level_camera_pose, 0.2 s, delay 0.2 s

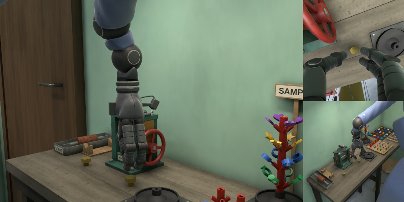R -59 282 821, 1 100 -4, 35 -4 -93, 30, tips 0 -27 176, 15 26 178, -15 26 178. Camera 1172, 0 15 99, 100 1 0
R485571455501600496535496407030t500500500i500500500m500500500

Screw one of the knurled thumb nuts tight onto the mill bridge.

R485572455501600496535496407031
